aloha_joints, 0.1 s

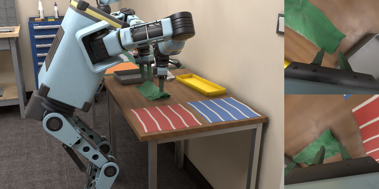R joints 138 31 -123 127 -91 55 -71, 382 -106 844, 1 12 -99, -29 -95 -12, 44. L joints 128 37 -112 131 -99 66 -58, 371 110 844, 4 -13 -99, -46 88 -13, 44. Torso joints 381. Base. Camera -181 -1614 1381, 27 90 -34, 96 -30 -1
[2.229, 0.645, -1.956, 2.285, -1.725, 1.147, -1.014, 0.40, 2.414, 0.545, -2.154, 2.222, -1.589, 0.956, -1.240, 0.40, 0.381, 0.000, 0.000, 0.000]

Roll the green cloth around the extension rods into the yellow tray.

[2.222, 0.652, -1.938, 2.262, -1.674, 1.159, -0.929, 0.43, 2.406, 0.543, -2.135, 2.180, -1.513, 0.977, -1.180, 0.43, 0.381, 0.000, 0.000, 0.000]
